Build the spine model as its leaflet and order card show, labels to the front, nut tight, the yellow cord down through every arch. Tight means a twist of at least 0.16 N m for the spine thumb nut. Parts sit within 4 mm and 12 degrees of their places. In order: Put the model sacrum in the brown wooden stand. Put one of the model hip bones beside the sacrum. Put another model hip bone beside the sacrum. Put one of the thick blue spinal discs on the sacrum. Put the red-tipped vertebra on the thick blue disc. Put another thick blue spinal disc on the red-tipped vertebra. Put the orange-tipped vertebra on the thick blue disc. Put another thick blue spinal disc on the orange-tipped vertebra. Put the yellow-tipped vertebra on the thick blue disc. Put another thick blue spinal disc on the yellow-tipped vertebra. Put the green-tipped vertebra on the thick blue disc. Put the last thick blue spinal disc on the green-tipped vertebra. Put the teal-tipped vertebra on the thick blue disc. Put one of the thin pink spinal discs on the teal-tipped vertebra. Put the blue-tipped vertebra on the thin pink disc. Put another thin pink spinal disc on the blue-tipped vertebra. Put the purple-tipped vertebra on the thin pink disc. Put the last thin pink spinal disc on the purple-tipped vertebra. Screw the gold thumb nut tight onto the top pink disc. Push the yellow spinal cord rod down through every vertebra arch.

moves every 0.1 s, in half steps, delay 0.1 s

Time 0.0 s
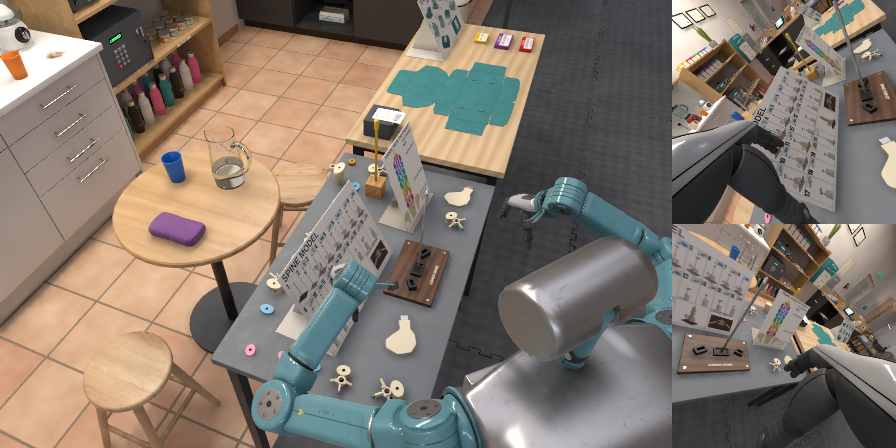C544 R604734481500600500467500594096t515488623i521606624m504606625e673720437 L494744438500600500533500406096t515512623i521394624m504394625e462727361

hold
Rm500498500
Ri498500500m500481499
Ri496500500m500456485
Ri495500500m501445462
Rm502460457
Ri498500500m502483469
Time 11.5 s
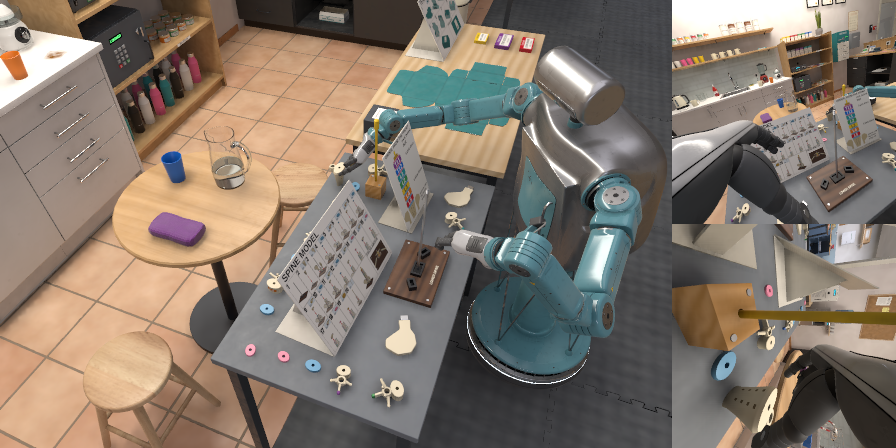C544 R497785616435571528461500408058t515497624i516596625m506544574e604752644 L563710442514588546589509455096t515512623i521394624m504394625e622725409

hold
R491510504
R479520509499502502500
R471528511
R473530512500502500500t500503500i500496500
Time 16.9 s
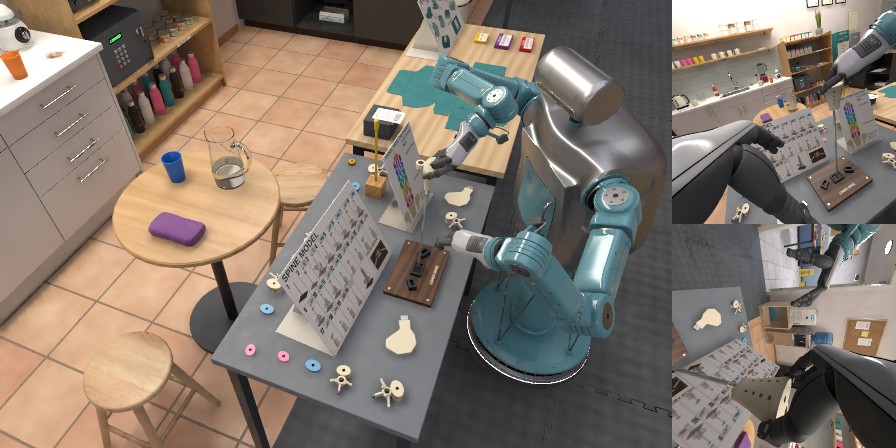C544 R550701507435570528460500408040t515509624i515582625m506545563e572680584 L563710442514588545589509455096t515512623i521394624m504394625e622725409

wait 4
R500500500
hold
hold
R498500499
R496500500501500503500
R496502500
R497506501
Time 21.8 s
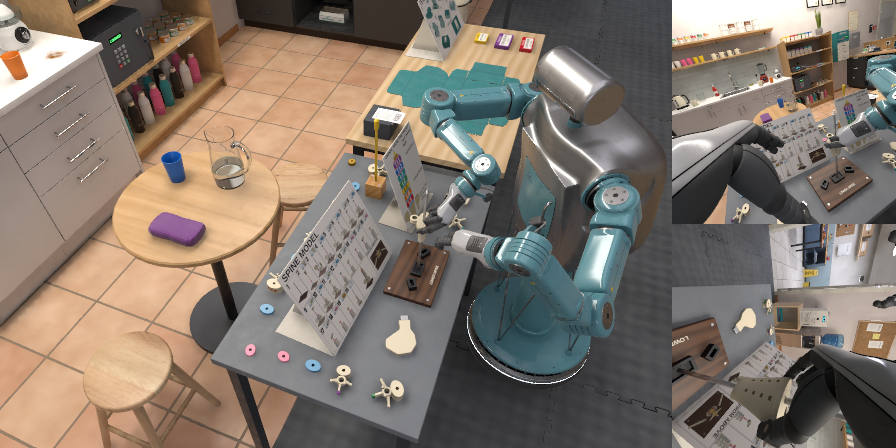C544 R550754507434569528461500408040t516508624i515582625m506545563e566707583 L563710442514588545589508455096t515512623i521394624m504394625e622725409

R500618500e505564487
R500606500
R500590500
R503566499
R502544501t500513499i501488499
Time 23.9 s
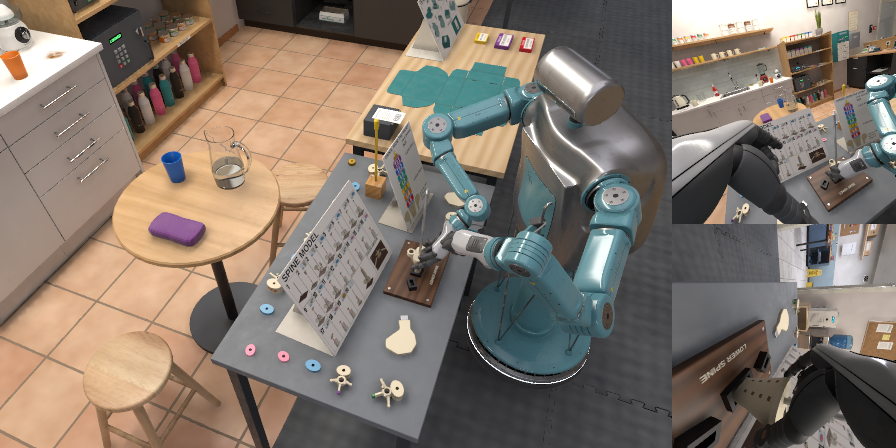C544 R550787507434569528461500408053t515500624i515593625m506544574e568728581 L563710442514588546589509455074t515512623i516395624m505451595e621725409

Lm500501493
Lm500500498
hold
R509492496 L501506510e509500496
R518482492 L503514523e519502490
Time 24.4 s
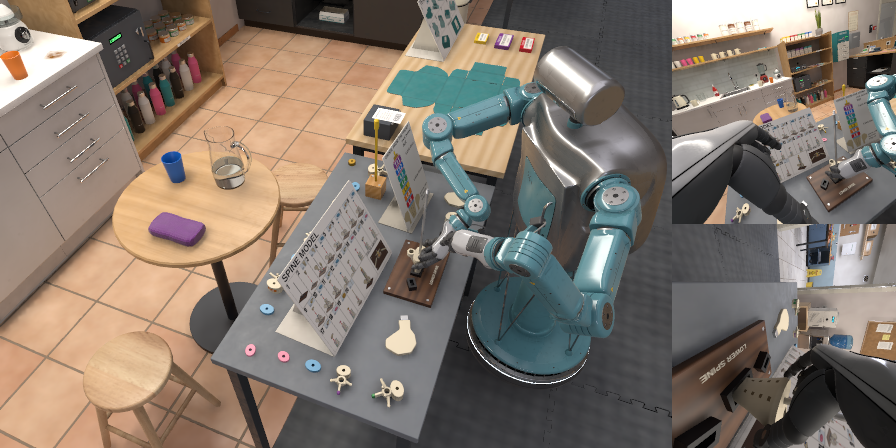C544 R550787507434569528461500408053t515500624i515593625m506544574e568728581 L563710442514588546589509455072t515512623i515395624m506456575e621725409

R529466489 L508526543501502498500e520514493
R537454491499500497500 L512540564505502496500
R540436511495504488500e493468508 L516554587505502496500
R538418535489508478500e487458539 L518562599505502496500
R527404559484512468500e486456575 L518564607505504496500
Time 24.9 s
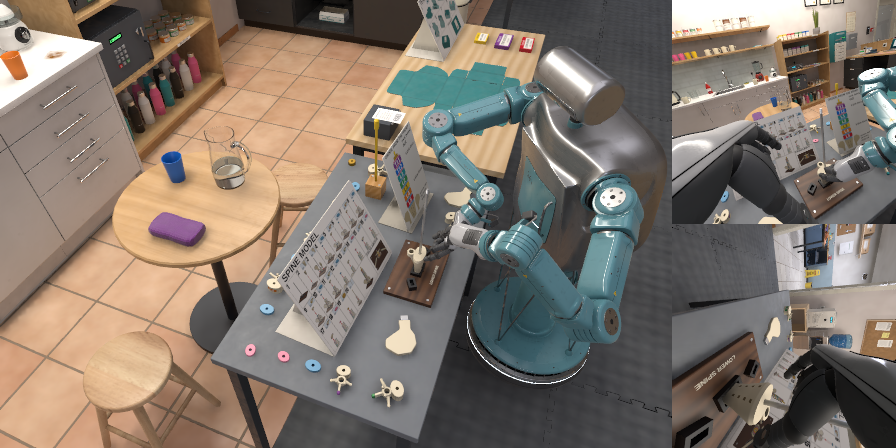C544 R559774507438574527460499409053t515500624i515593625m506544574e567723579 L566720458517587547589507454072t515512623i515395624m506456575e626731408

R515398575482514462500e490458600 L518566607506504494500
R500400590480514461500e500462624 L518566607507504495500
R486406600478514462500e516466644 L519564605507502495500
R471414605477514464500 L518564607505502496500
R460422608476514466500 L518564607505502496500
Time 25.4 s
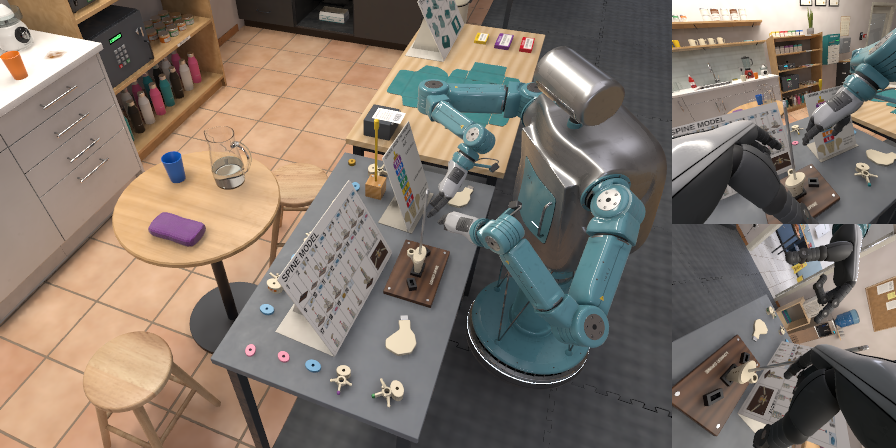C544 R561750529468593516449498414053t515500624i515593625m506544574e566713607 L571737487523583551588506452072t515512623i515395624m506456575e625743414

R456428611475514467500 L518566607505504496500
R455430613475514467500 L518566607505504496500
R457432614474512469500 L520566607505502496500
R459434614471512470500 L521566606506502494500
R462436616471512470500 L519566605506502494500
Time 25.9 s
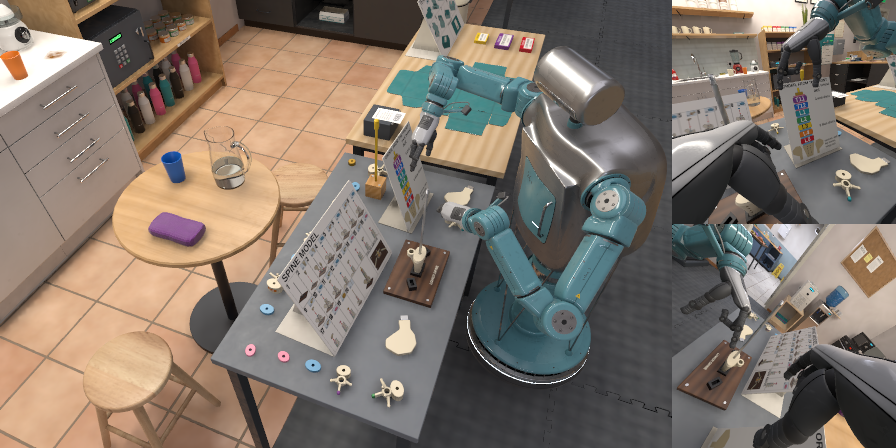C544 R550729560500600492437494422053t515500624i515593625m506544574e587710646 L577757519529579554586503449072t515512623i515395624m506456575e620759430

R466438618473510471500e562490553 L517566606505502496500
R471442614473510474500 L518566607505502496500
R473446606472510475500 L519566605505502496500
R478456589478508478500 L519566605505502496500
R484466569484504484500 L517566606505502496500
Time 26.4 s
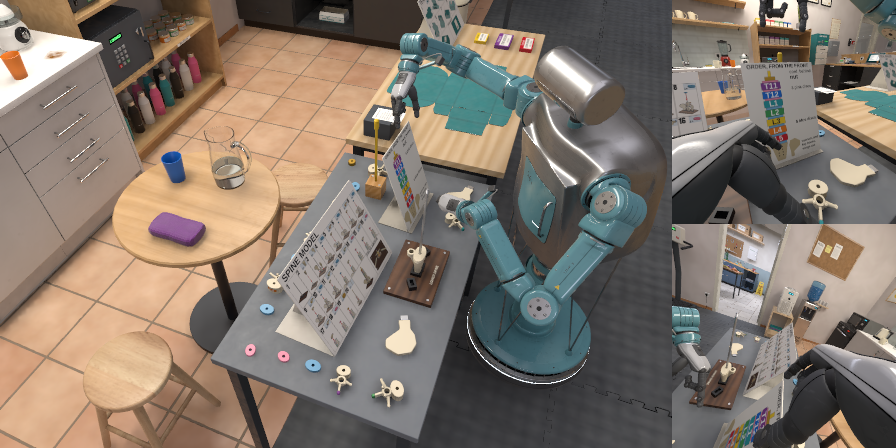C544 R544715586520593469430491429053t515500624i515593625m506544574e599709655 L581772544533576556585501448072t515512623i515395624m506456575e619769446

R491478545488502489500 L519566605505502496500
R494488527492502493500 L519566605505502496500
R497494514497502496500 L519566598505500496500
R498496508 L517562588504500497500
L516552569503500499500
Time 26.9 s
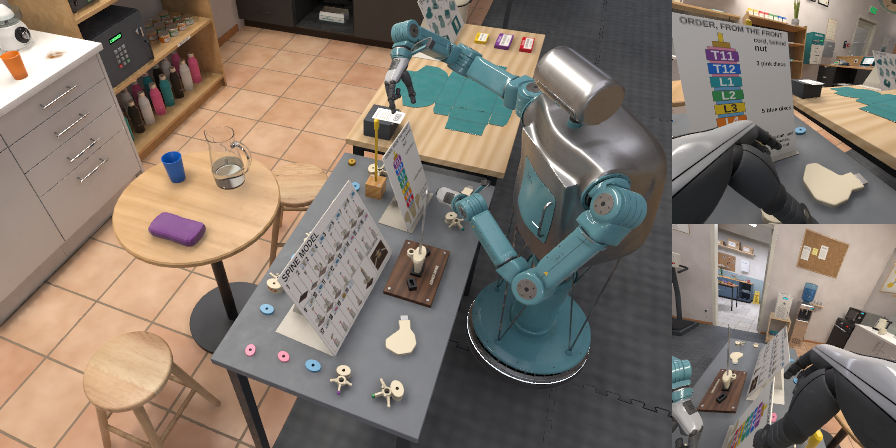C544 R542710595526588461428491432053t515500624i515593625m506544574e600709656 L586789572538572558584500446072t515512623i515395624m506456575e622777468

L515542552503500499500
L509530533
L506518517500500500500e497498510
L502510508e488494498
L501506503e488494493
